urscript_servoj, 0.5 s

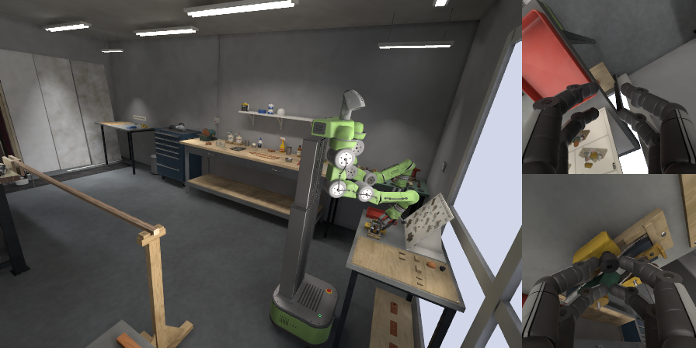R joints -36 -1 71 21 147 136 -65, 368 103 54, -39 8 -92, -56 -81 17, 20, tips 18 -18 146, 18 18 147, -18 7 143, -18 -8 143. L joints 38 0 60 56 111 158 -50, 442 476 135, 0 0 -100, 54 84 -1, 26, tips 18 21 146, 18 -21 147, -18 -21 147, -18 21 147. Torso joints 805. Base. Camera 278 -1432 766, -44 84 -32, 87 49 8
servoj([-0.6281, -0.0179, 1.2460, 0.3658, 2.5677, 2.3653, -1.1414]) # right
rq_move(215) # right
set_thumb([0.018, -0.018, 0.146]) # right
set_index([0.018, 0.018, 0.147]) # right
set_middle([-0.018, 0.007, 0.143]) # right
set_ring([-0.018, -0.008, 0.143]) # right
servoj([0.6566, 0.0065, 1.0430, 0.9826, 1.9352, 2.7660, -0.8689]) # left
rq_move(203) # left
set_thumb([0.018, 0.021, 0.146]) # left
set_index([0.018, -0.021, 0.147]) # left
set_middle([-0.018, -0.021, 0.147]) # left
set_ring([-0.018, 0.021, 0.147]) # left
set_torso([0.805])
set_base([0.000, 0.000, 0.0000])

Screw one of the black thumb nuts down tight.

servoj([-0.6390, -0.0847, 1.1085, 0.6967, 2.5593, 2.3239, 0.0129]) # right
rq_move(246) # right
set_thumb([0.018, -0.011, 0.144]) # right
set_index([0.018, 0.007, 0.143]) # right
set_middle([-0.018, 0.006, 0.142]) # right
servoj([0.6567, 0.0070, 1.0400, 0.9851, 1.9355, 2.7655, -0.8689]) # left
